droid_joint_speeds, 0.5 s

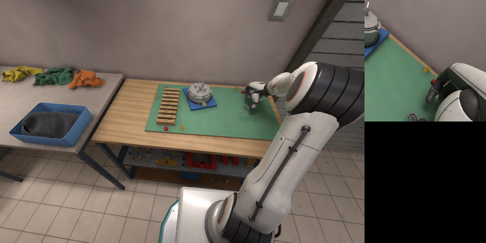R joints 24 28 98 41 29 -77, 713 -189 822, 5 0 -100, 99 11 5, 21, tips 24 37 154, 24 96 157, 9 62 105, -14 57 94, -30 55 84. Torso joints 406. Base. Head 5 52. Camera 17 162 1466, 62 6 -78, 9 -100 0

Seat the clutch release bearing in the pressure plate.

[0.00, 0.01, 0.01, 0.04, -0.02, -0.04, 0.85, 0.000, 0.000, 0.000, 0.000, 0.000, 0.000, 0.000, 0.000, 0.000, 0.000, 0.000, 0.000, 0.000, 0.000, 0.000, 0.000, 0.000, 0.000, 0.000, 0.00, 0.00]
